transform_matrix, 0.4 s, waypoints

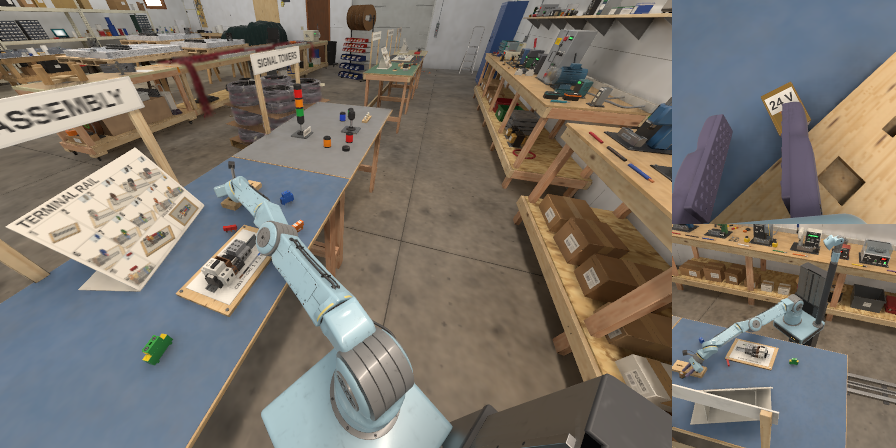R 969 -41 913, 91 -7 -40, -7 -100 0, 34. Base. Camera 5 133 1467, 58 -46 -67, -62 -78 0
matrix: 0.402 -0.075 0.912 0.969 -0.034 -0.997 -0.067 -0.041 0.915 -0.004 -0.404 0.913; gripper: 0.034
base: 0.000 0.000 0.000

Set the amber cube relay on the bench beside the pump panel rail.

matrix: 0.430 -0.077 0.900 0.967 -0.039 -0.997 -0.066 -0.042 0.902 -0.007 -0.431 0.911
